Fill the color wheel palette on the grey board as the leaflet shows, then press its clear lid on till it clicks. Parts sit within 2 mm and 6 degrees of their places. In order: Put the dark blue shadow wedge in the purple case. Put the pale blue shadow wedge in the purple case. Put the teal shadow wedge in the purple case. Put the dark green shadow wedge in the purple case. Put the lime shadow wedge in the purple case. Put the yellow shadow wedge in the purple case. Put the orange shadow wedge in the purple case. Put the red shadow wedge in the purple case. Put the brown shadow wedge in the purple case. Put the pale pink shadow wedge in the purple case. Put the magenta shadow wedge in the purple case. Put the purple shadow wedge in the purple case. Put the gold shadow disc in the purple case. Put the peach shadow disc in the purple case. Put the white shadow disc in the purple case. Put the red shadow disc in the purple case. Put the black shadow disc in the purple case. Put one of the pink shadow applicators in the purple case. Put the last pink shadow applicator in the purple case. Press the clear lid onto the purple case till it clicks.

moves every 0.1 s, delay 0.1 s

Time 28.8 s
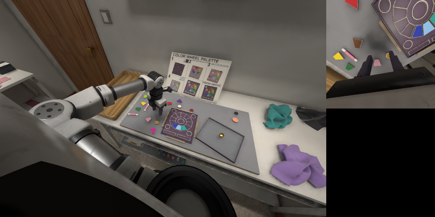C549 R490635361500600499572499431047e433562292

R445504529501477501500
R449508527500478501500
R454512525500480500500
R464515520501484500500
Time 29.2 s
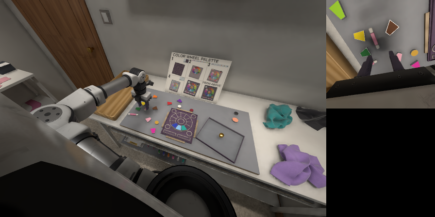C549 R465638373501600499592499461047e431566291

R474514515501489501500
R485510509500494501500
R492505505500496500500
R497502502
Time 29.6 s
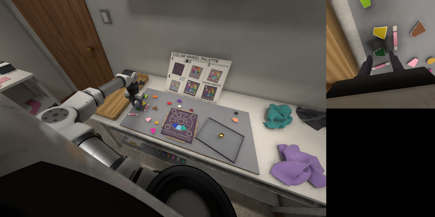C549 R457642377501600499596499471047e432568292

hold
hold
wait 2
R501504500
R501509500501501501500
